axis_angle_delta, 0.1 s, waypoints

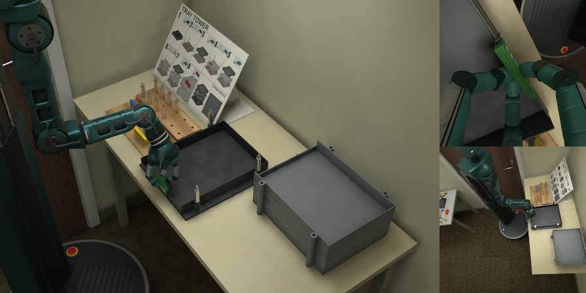R 348 78 48, -8 -4 -100, -94 34 6, 5, tips 0 -8 150, 15 9 153, -6 4 151. Base. Camera 650 -1141 1363, -7 73 -68, 100 10 0

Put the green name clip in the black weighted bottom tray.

position: 0.0 0.0 -0.5; gripper: 0.0; thumb: 0.0 0.5 -0.3; index: -1.5 -0.9 -0.8; middle: 1.0 -0.6 -0.7
base: 0.0 0.0 0.0
